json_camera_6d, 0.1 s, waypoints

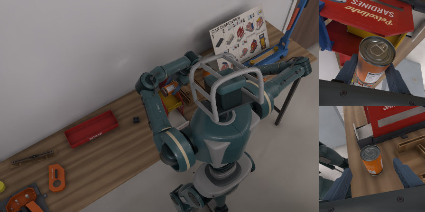R 317 -54 1825, -76 61 22, -43 -73 54, 80. L 60 -91 1696, -45 65 61, 57 74 -37, 52. Base. Camera 1582, -4 -58 -82
{"right": {"position": [0.317, -0.054, 1.825], "rotation": [-0.486, -0.314, -0.815, -0.431, -0.726, 0.537], "gripper": 0.080}, "left": {"position": [0.060, -0.091, 1.696], "rotation": [0.692, -0.181, 0.699, 0.566, 0.737, -0.370], "gripper": 0.052}, "base": [0.000, 0.000, 0.000]}

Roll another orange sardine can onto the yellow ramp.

{"right": {"position": [0.310, -0.045, 1.829], "rotation": [-0.488, -0.310, -0.816, -0.435, -0.724, 0.536], "gripper": 0.080}, "left": {"position": [0.058, -0.077, 1.705], "rotation": [0.703, -0.186, 0.687, 0.562, 0.737, -0.375], "gripper": 0.042}, "base": [0.000, 0.000, 0.000]}
